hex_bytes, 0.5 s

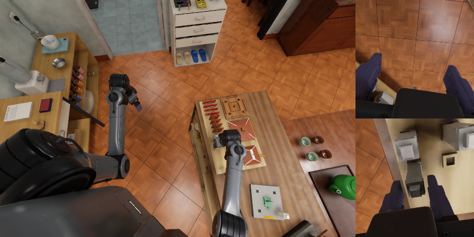R 253 865 161, 0 100 0, 99 0 16, 38. L -258 735 379, 0 100 0, 76 0 -65, 94. Base. Head 41 69. Camera 1763, 0 93 36, 100 0 0

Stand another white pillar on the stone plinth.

8018048AE800800800FFF800800800800800800000800800800800800
